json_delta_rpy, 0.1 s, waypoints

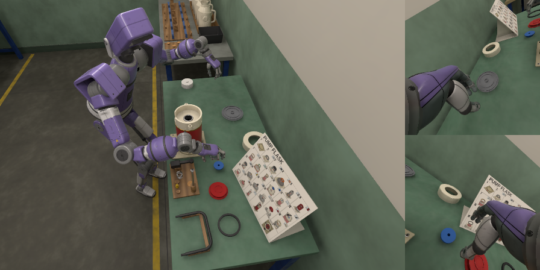R 606 -147 142, 17 10 -98, 86 48 20, 75, tips 15 2 124, 24 91 125, 6 92 125, -10 41 66. L 399 430 231, 0 0 -100, -98 18 0, 25, tips 15 -27 124, 24 -67 126, 6 -66 125, -10 -40 66. Base. Camera 811 -833 1122, -24 62 -75, 93 36 0

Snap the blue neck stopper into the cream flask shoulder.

{"right": {"position": {"x": 17.1, "y": 38.8, "z": -60.0}, "rotation": {"roll": -4.2, "pitch": 7.2, "yaw": 0.0}, "grip": 0.77, "thumb": {"thumb_x": 0.1, "thumb_y": 0.1, "thumb_z": 0.0}, "index": {"index_x": 0.0, "index_y": 0.2, "index_z": 0.0}, "middle": {"middle_x": 0.0, "middle_y": 0.2, "middle_z": 0.0}, "ring": {"ring_x": 0.0, "ring_y": 0.0, "ring_z": 0.1}}, "left": {"position": {"x": 0.6, "y": 0.8, "z": 0.5}, "thumb": {"thumb_x": 0.0, "thumb_y": -0.1, "thumb_z": 0.0}, "middle": {"middle_x": 0.0, "middle_y": 0.9, "middle_z": 0.0}, "ring": {"ring_x": 0.0, "ring_y": 0.0, "ring_z": 0.1}}, "base": {"forward": -0.6, "left": 0.1, "turn_left": 0.0}}
